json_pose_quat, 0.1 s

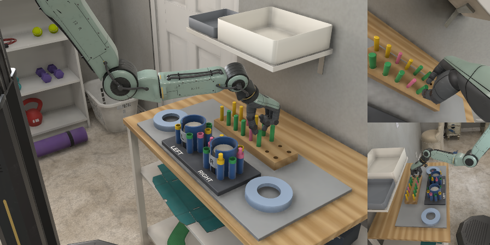R 702 34 116, 0 0 -100, 95 32 0, 8, tips 20 38 148, 21 77 149, 8 52 89, -14 49 79. Base. Camera 259 -1115 857, 13 85 -51, 98 -17 -4
{"arm": {"position": [0.702, 0.034, 0.116], "rotation": [0.000, 0.584, 0.812, 0.000], "gripper": 0.008, "thumb": [0.020, 0.038, 0.148], "index": [0.021, 0.077, 0.149], "middle": [0.008, 0.052, 0.089], "ring": [-0.014, 0.049, 0.079]}, "base": [0.000, 0.000, 0.000]}

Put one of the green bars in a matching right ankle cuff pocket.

{"arm": {"position": [0.702, 0.034, 0.108], "rotation": [0.002, 0.584, 0.812, 0.001], "gripper": 0.002, "thumb": [0.021, 0.044, 0.146], "index": [0.022, 0.072, 0.148], "middle": [0.008, 0.052, 0.087], "ring": [-0.014, 0.049, 0.077]}}
